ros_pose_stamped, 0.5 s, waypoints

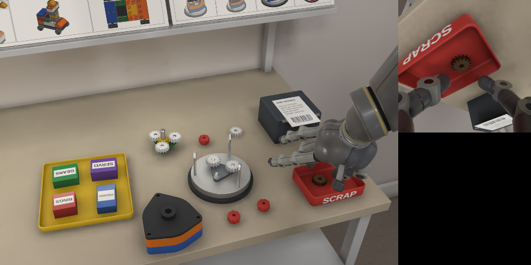R 532 -2 856, 47 -2 -88, 46 86 22, 38, tips 0 -32 175, 30 106 172, 0 29 179, -30 100 174. Base. Camera -134 397 1514, 78 -14 -61, -18 -98 0
pose: {position: {x: 0.5316, y: -0.0020, z: 0.8557}, orientation: {x: 0.257, y: 0.935, z: 0.052, w: 0.237}}
gripper: {position: 0.0381}
thumb: {thumb_x: 0.0000, thumb_y: -0.0321, thumb_z: 0.1751}
index: {index_x: 0.0303, index_y: 0.1059, index_z: 0.1717}
middle: {middle_x: 0.0000, middle_y: 0.0293, middle_z: 0.1785}
ring: {ring_x: -0.0303, ring_y: 0.0998, ring_z: 0.1743}
base: {forward: 0.0000, left: 0.0000, turn_left: 0.000}

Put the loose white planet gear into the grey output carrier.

pose: {position: {x: 0.5306, y: -0.0022, z: 0.9142}, orientation: {x: 0.258, y: 0.936, z: 0.053, w: 0.236}}
gripper: {position: 0.0384}
thumb: {thumb_x: 0.0000, thumb_y: -0.0320, thumb_z: 0.1759}
index: {index_x: 0.0303, index_y: 0.1185, index_z: 0.1626}
middle: {middle_x: 0.0000, middle_y: 0.0296, middle_z: 0.1783}
ring: {ring_x: -0.0303, ring_y: 0.1228, ring_z: 0.1585}
base: {forward: -0.0001, left: 0.0000, turn_left: 0.000}
